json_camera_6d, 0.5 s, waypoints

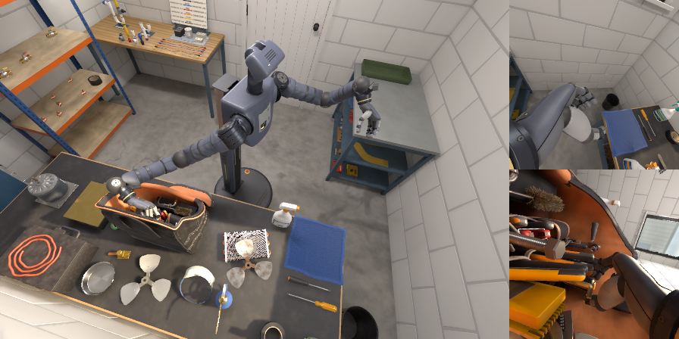R -484 249 956, 12 99 2, 98 -12 17, 34, tips 15 22 124, 23 71 126, 6 71 126, -10 40 65, -22 39 59. L 522 -174 993, -35 93 15, -94 -34 -10, 49, tips 15 -15 124, 21 -79 125, 4 -79 126, -12 -80 122, -27 -82 109. Base. Camera 1250, 5 -54 -84
{"right": {"position": [-0.484, 0.249, 0.956], "rotation": [-0.170, -0.002, 0.985, 0.978, -0.120, 0.169], "gripper": 0.034, "thumb": [0.015, 0.022, 0.124], "index": [0.023, 0.071, 0.126], "middle": [0.006, 0.071, 0.126], "ring": [-0.010, 0.040, 0.065], "little": [-0.022, 0.039, 0.059]}, "left": {"position": [0.522, -0.174, 0.993], "rotation": [0.042, 0.175, -0.984, -0.937, -0.336, -0.100], "gripper": 0.049, "thumb": [0.015, -0.015, 0.124], "index": [0.021, -0.079, 0.125], "middle": [0.004, -0.079, 0.126], "ring": [-0.012, -0.080, 0.122], "little": [-0.027, -0.082, 0.109]}, "base": [0.000, 0.000, 0.000]}

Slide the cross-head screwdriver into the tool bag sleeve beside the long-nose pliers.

{"right": {"position": [-0.461, 0.198, 0.931], "rotation": [-0.171, -0.001, 0.985, 0.978, -0.121, 0.170], "gripper": 0.035, "thumb": [0.014, 0.022, 0.125], "index": [0.023, 0.072, 0.126], "middle": [0.006, 0.071, 0.126], "ring": [-0.010, 0.040, 0.066], "little": [-0.021, 0.039, 0.059]}, "left": {"position": [0.522, -0.174, 0.993], "rotation": [0.041, 0.176, -0.984, -0.937, -0.335, -0.099], "gripper": 0.049, "thumb": [0.015, -0.015, 0.124], "index": [0.021, -0.080, 0.125], "middle": [0.004, -0.079, 0.126], "ring": [-0.012, -0.080, 0.122], "little": [-0.027, -0.082, 0.109]}, "base": [0.000, 0.000, 0.000]}
